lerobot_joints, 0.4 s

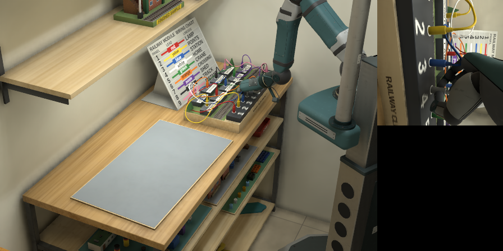R joints -14 43 135 -55 -53, 537 98 895, 57 -36 -74, 59 80 7, 0, tips 16 35 106, 19 56 109, 7 45 63. Torso joints 697. Base. Camera -1200 1541 2102, 71 -47 -52, -55 -84 0
{"j1.pos": -13.7, "j2.pos": 42.8, "j3.pos": 135.1, "j4.pos": -54.8, "j5.pos": -53.1, "grip.pos": 0, "thumb_x.pos": 16.0, "thumb_y.pos": 35.4, "thumb_z.pos": 106.1, "index_x.pos": 18.5, "index_y.pos": 56.0, "index_z.pos": 108.9, "middle_x.pos": 6.8, "middle_y.pos": 45.3, "middle_z.pos": 62.8, "t1.pos": 697.1, "forward.pos": 0.0, "left.pos": 0.0, "turn_left.pos": 0.0}

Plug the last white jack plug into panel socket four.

{"j1.pos": -14.1, "j2.pos": 41.4, "j3.pos": 136.2, "j4.pos": -54.5, "j5.pos": -53.2, "grip.pos": 12, "thumb_x.pos": 17.2, "thumb_y.pos": 27.2, "thumb_z.pos": 106.9, "index_x.pos": 16.8, "index_y.pos": 66.2, "index_z.pos": 107.7, "middle_x.pos": 5.8, "middle_y.pos": 43.8, "middle_z.pos": 71.8, "t1.pos": 697.1, "forward.pos": 0.0, "left.pos": 0.0, "turn_left.pos": 0.0}
